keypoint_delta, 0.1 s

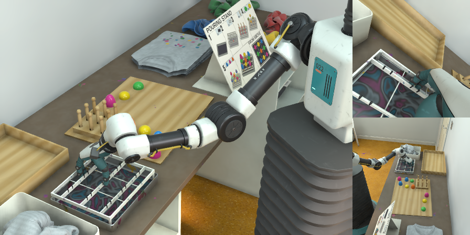R -239 979 1136, 3 100 -6, -88 5 48, 65, tips 15 6 124, 25 87 125, 6 87 125, -10 43 56, -22 41 51. Base. Camera 1025, 0 56 83, 100 0 0

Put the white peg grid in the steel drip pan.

R497499503488501507513499493t502531496i499486499m500485498r500500500l501499501 B500500500
